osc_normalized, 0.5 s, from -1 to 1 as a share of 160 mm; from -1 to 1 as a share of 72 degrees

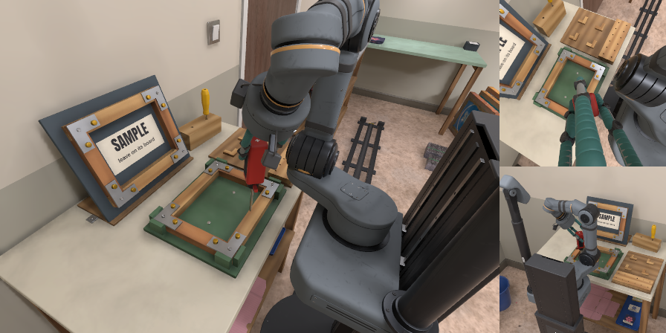R 317 42 256, 36 -42 -84, -40 -88 27, 49. Base. Camera 124 487 582, 32 -72 -62, -89 -46 7

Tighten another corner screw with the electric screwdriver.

[-0.037, -0.796, 0.003, -0.001, 0.004, -0.359, 0.38, 0.000, 0.000, 0.000]
